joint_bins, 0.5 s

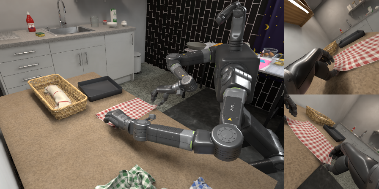R joints 85 -10 -98 105 24 -115 115, 411 139 32, 34 2 -94, 93 -15 34, 27, tips 15 26 125, 21 68 126, 4 67 126, -12 68 122, -27 69 110. L joints 29 73 -31 91 145 -19 -72, 571 388 32, 52 -34 -78, -71 33 -62, 26, tips 15 -26 124, 21 -67 125, 4 -67 125, -12 -68 122, -27 -69 109. Torso joints 195. Base. Camera 270 1044 603, 21 -84 -50, -96 -27 4

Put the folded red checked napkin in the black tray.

158 116 121 134 165 127 155 72 128 128 128 128 128 128 128 128 128 128 128 128 128 128 128 94 139 167 140 124 124 139 70 128 128 128 128 128 128 128 128 128 128 128 128 128 128 128 128 128 128 128
